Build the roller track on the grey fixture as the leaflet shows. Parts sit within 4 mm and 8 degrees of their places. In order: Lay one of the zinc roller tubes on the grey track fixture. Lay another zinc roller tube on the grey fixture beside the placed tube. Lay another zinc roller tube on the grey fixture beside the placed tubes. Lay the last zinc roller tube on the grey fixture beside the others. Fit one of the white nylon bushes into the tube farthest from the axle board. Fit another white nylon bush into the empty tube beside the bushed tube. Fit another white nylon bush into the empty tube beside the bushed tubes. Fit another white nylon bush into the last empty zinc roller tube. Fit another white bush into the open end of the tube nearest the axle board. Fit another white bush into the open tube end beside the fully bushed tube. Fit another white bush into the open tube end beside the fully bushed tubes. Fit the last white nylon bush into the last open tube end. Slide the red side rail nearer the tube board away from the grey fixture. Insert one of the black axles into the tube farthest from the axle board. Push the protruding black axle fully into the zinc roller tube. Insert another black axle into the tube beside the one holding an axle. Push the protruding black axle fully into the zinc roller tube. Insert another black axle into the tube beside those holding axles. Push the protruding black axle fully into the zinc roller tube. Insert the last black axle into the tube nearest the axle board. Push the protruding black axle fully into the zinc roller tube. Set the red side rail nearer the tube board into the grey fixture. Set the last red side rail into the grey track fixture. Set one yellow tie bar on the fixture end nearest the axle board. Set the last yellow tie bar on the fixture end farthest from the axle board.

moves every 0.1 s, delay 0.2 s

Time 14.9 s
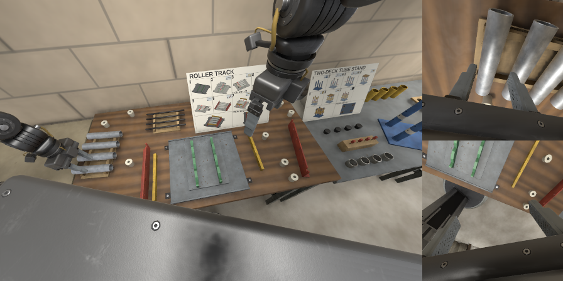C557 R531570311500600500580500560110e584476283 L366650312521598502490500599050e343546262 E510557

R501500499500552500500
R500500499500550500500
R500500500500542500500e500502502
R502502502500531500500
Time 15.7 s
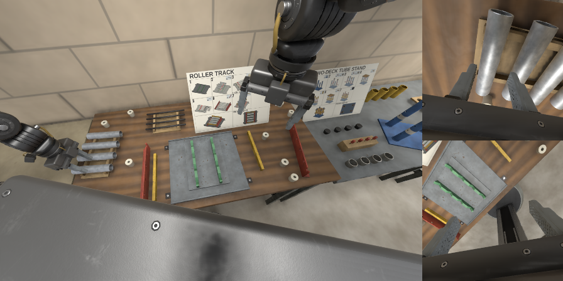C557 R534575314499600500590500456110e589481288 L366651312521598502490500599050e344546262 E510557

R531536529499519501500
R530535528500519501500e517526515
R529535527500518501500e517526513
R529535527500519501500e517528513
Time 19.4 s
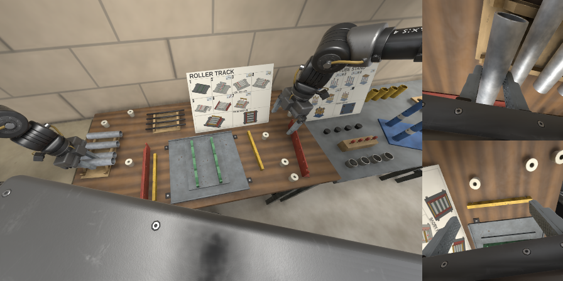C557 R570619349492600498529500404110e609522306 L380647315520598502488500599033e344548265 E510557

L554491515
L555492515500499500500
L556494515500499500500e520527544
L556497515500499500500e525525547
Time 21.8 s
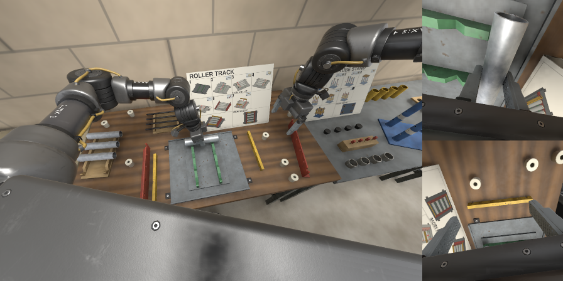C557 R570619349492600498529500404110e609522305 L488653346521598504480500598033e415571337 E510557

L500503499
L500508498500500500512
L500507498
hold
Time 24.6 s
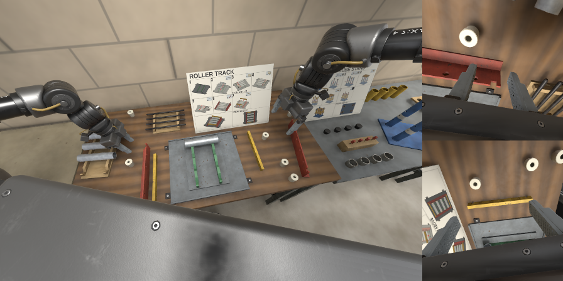C557 R570620349492600498529500404110e609522306 L402647333521598503486500599050e351556287 E510557

L447500492500501500500
L447501493500502500500
L449501493
L453502494500501501500
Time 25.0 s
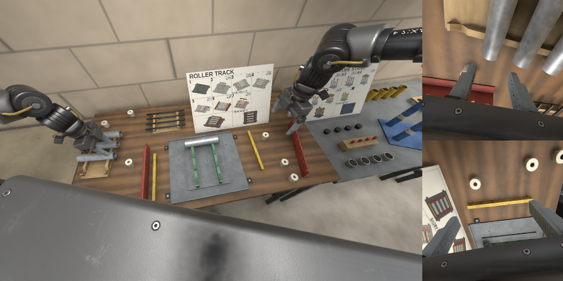C557 R570620349492600498529500404110e609522306 L379647329521598502488500599050e346554275 E510557

L467507495
L483512498
L494510499
hold
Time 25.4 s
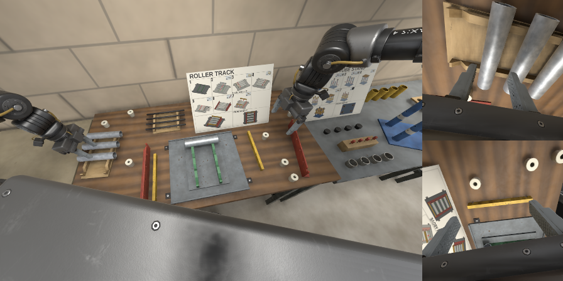C557 R570620349492600498529500404110e609522306 L365650327521598502489500599050e345553272 E510557

hold
hold
hold
L501510497
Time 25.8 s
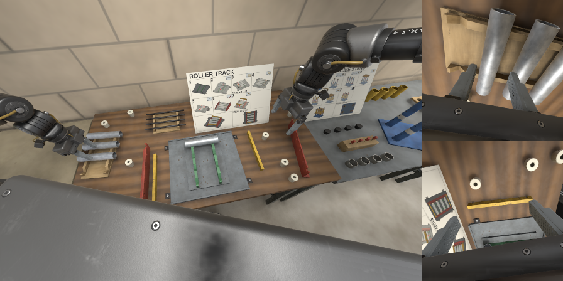C557 R570620349492600498529500404110e609522306 L364650327521598502489500599050e345553272 E510557

L503521495
L502525496
L501522499
L500514500
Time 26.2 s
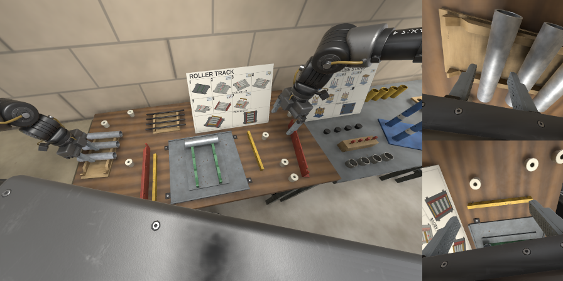C557 R570620349492600498529500404110e609522306 L365657326521598502489500599050e346555273 E510557

hold
hold
L500499499500500500460
L500500499500500500460
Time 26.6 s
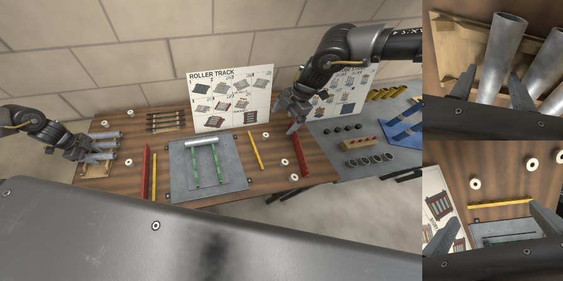C557 R570620349492600498529500404110e609522306 L365661326521598502489500599050e346556275 E510557

L500500500500500500460
L500500499500500500467
L501498500
L502485500
L507470500
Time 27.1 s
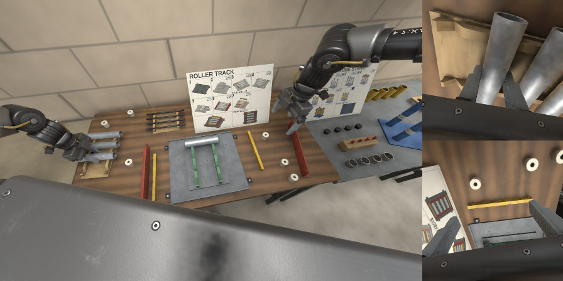C557 R570620349492600498529500404110e609522306 L365661326521598502489500599033e346556274 E510557

R501499499 L522466500500499500500
L538470500
L550478502
L555484503500499499500
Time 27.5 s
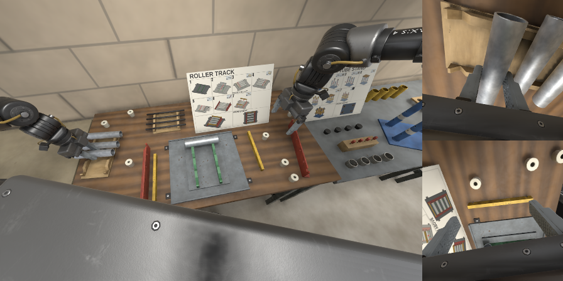C557 R570619349492600498529500404110e609522306 L372650326520598502488500599033e346553272 E510557

Re500501500 L556489502e508502522
L557490501500499499500e510502528
L557491502500499500500e514504534
L558494500e517506537
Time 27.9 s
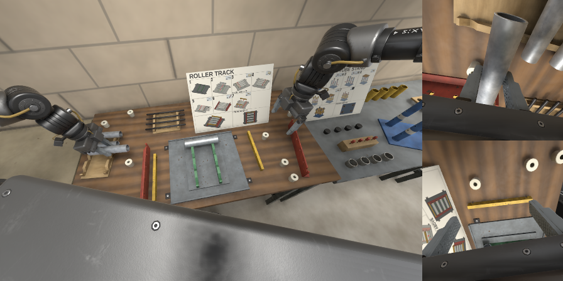C557 R570619349492600497529500404110e609522305 L394644327521598503487500599033e348554280 E510557

L558497501500499500500e521505541
L558498501500498499500e526506543
L557498502
L557499501
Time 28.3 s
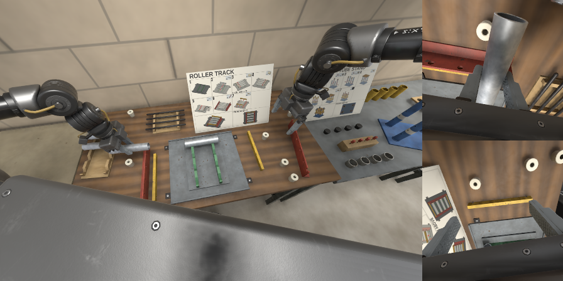C557 R570619349492600498529500404110e609522305 L418642328520598503485500599033e356556297 E510557

L557499501500499500500
L558499501
L558499501500499500500
L557500501500499499500e553504538
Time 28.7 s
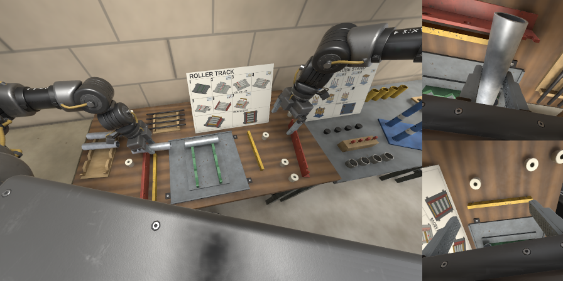C557 R570619349492600498529500404110e609522305 L441642329520598503483500599033e373560316 E510557

L557502501500499499500
L557503501500499500500
L557505501500498500500
L555507501e557498522
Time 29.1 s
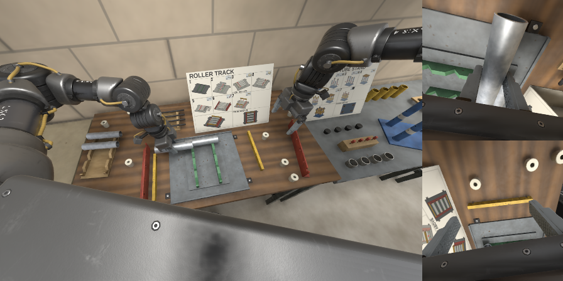C557 R570619349492600498529500404110e609522305 L466643330521598503481500598033e396563332 E510557

L549510500e552498516
L536512501e538503509
L522516500
L509517500500499499500
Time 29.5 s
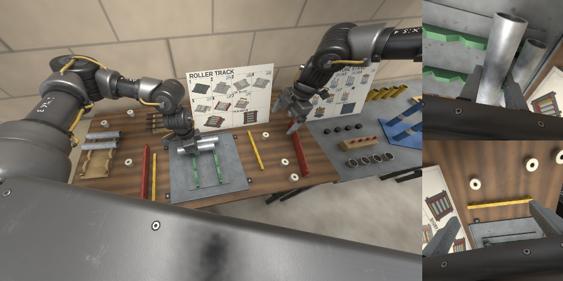C557 R570620349492600497529500404110e609522305 L487648331520598504480501598033e417564339 E510557

L501511500
hold
hold
hold
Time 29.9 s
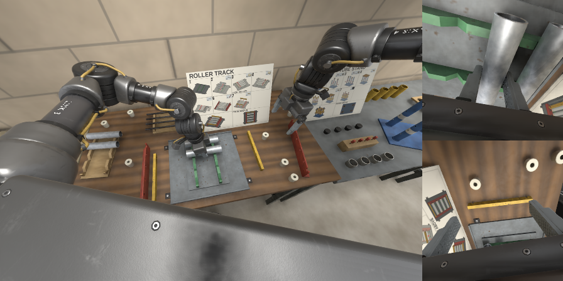C557 R570619349492600497529500404110e609522305 L491653331521598504479501598033e419568338 E510557

hold
L500499500
L500502500
L500506499500501501500
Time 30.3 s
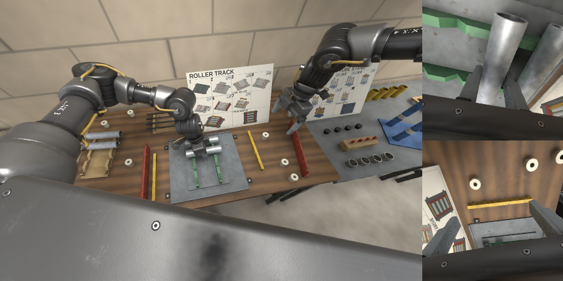C557 R570619349492600498529500404110e609522305 L491653331521598504479501598033e419568339 E510557

L499508498500501501512
hold
hold
hold
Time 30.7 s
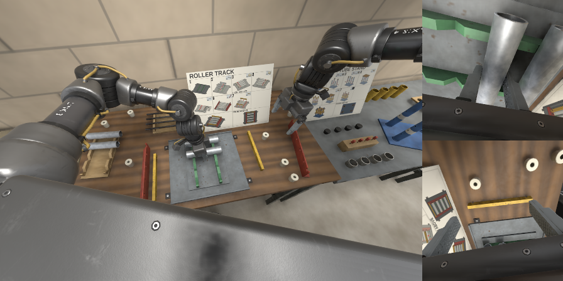C557 R570619349492600497529500404110e609522305 L491656331520598504480501598033e420570338 E510557

hold
L500500500
L500494500
L500483500
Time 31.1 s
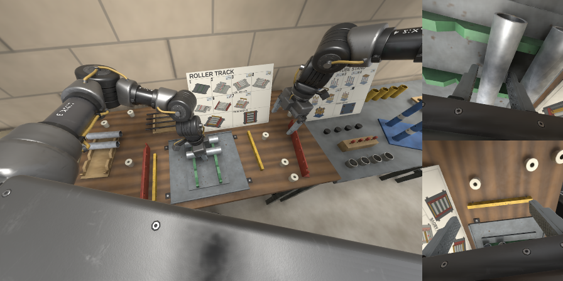C557 R570619349492600498529500404110e609522306 L491656331520598504480500598045e420570338 E510557

L500475500
L500475500
L491481501500500500505
L475487503
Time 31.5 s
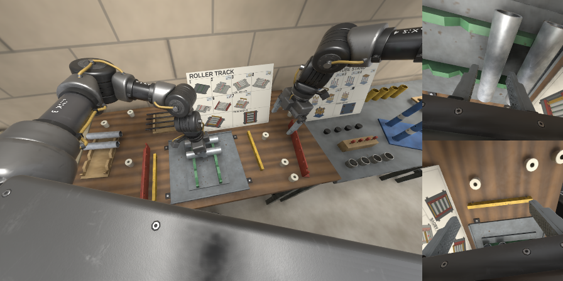C557 R570619349492600498529500404110e609522306 L491647331520598504480500598045e419564339 E510557

L459491504500501500500
L448492505e447489485
L443493506500501500500e443487480
L443494506500501500500
